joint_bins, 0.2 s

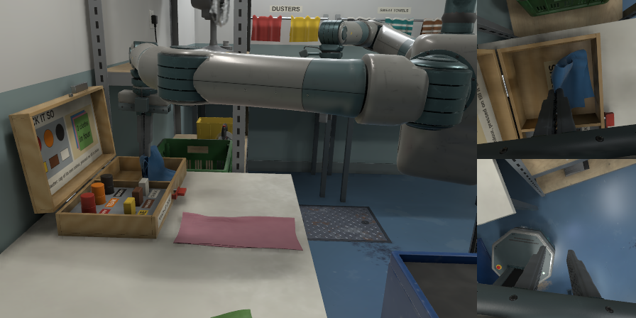R joints 109 57 -93 141 -74 90 -96, 389 -250 158, 0 0 -100, 0 -100 0, 40. L joints 93 24 -90 67 88 -91 -21, 761 188 96, 6 2 -100, -90 -44 -6, 3. Torso joints 610. Base. Camera 40 1006 426, 44 -84 -31, -88 -47 1

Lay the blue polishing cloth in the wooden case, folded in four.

128 128 128 128 128 128 128 80 126 125 127 118 126 130 121 7 128 128 128 128
